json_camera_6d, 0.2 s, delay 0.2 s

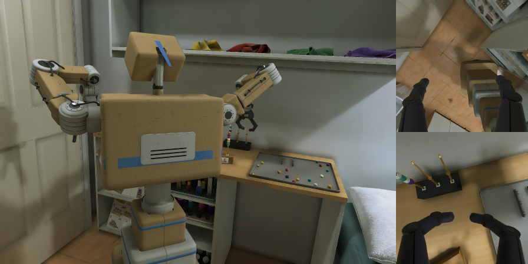R 285 -9 1583, 14 81 57, 81 24 -54, 26, tips 0 -22 130, 0 21 130. L -514 32 1302, -5 97 25, 91 -5 41, 126, tips 0 75 146, 0 -74 147. Base. Camera 521, 5 -97 -25
{"right": {"position": [0.285, -0.009, 1.583], "rotation": [0.572, -0.539, 0.619, 0.808, 0.239, -0.539], "gripper": 0.026, "thumb": [0.000, -0.022, 0.130], "index": [0.000, 0.021, 0.130]}, "left": {"position": [-0.514, 0.032, 1.302], "rotation": [-0.408, -0.248, 0.879, 0.912, -0.054, 0.408], "gripper": 0.126, "thumb": [0.000, 0.075, 0.146], "index": [0.000, -0.074, 0.147]}, "base": [0.000, 0.000, 0.000]}

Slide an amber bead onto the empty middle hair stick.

{"right": {"position": [0.324, 0.060, 1.513], "rotation": [0.853, -0.392, 0.344, 0.466, 0.276, -0.841], "gripper": 0.026, "thumb": [0.000, -0.022, 0.130], "index": [0.000, 0.021, 0.130]}, "left": {"position": [-0.514, 0.032, 1.302], "rotation": [-0.407, -0.250, 0.878, 0.912, -0.054, 0.408], "gripper": 0.126, "thumb": [0.000, 0.075, 0.146], "index": [0.000, -0.074, 0.147]}, "base": [0.000, 0.000, 0.000]}
